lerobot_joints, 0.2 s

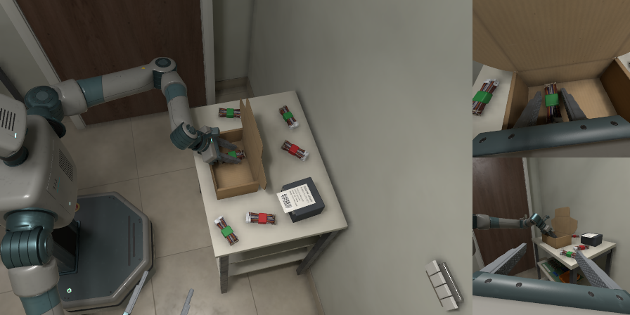R joints -2 43 41 120 -55 81 -29, 438 -370 149, 43 90 -7, 88 -43 -20, 128. L joints 78 27 -77 114 -141 99 84, 696 97 30, 68 7 -73, 11 -99 0, 50. Torso joints 521. Base. Camera 571 -599 1296, 9 47 -88, 99 -13 3
{"right_j1.pos": -1.7, "right_j2.pos": 42.9, "right_j3.pos": 41.2, "right_j4.pos": 119.7, "right_j5.pos": -54.9, "right_j6.pos": 80.6, "right_j7.pos": -29.3, "right_grip.pos": 100, "left_j1.pos": 77.9, "left_j2.pos": 27.3, "left_j3.pos": -77.0, "left_j4.pos": 114.4, "left_j5.pos": -140.7, "left_j6.pos": 98.8, "left_j7.pos": 83.6, "left_grip.pos": 39, "t1.pos": 521.0, "forward.pos": 0.0, "left.pos": 0.0, "turn_left.pos": 0.0}

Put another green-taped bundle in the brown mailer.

{"right_j1.pos": -1.7, "right_j2.pos": 42.9, "right_j3.pos": 41.3, "right_j4.pos": 119.7, "right_j5.pos": -54.9, "right_j6.pos": 80.6, "right_j7.pos": -29.3, "right_grip.pos": 100, "left_j1.pos": 80.7, "left_j2.pos": 29.0, "left_j3.pos": -73.7, "left_j4.pos": 118.1, "left_j5.pos": -136.0, "left_j6.pos": 99.5, "left_j7.pos": 81.3, "left_grip.pos": 45, "t1.pos": 521.0, "forward.pos": 0.1, "left.pos": 0.0, "turn_left.pos": 0.0}
